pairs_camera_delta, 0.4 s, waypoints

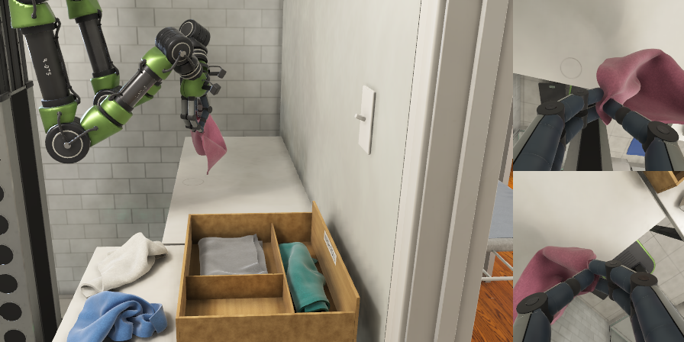R -160 -117 1419, 1 94 35, -55 30 -78, 0, tips 0 -14 143, 12 -2 144, -12 0 145. L -173 -178 1595, 0 96 28, 22 28 -93, 0, tips 0 13 143, 12 -2 146, -12 -2 146. Base. Camera 602, 1 -95 -32

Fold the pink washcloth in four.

R: position x=+0 y=+2 z=-9 rotation rx=+0.0 ry=-0.8 rz=-0.2 thumb thumb_x=+0 thumb_y=+25 thumb_z=-14 index index_x=+0 index_y=-19 index_z=-11 middle middle_x=+0 middle_y=-21 middle_z=-13 | L: position x=+0 y=-4 z=+9 rotation rx=+0.1 ry=-0.3 rz=+0.0 thumb thumb_x=+0 thumb_y=-27 thumb_z=-15 index index_x=+0 index_y=+23 index_z=-15 middle middle_x=+0 middle_y=+24 middle_z=-15 | base forward=+0 left=+0 turn_left=+0.0
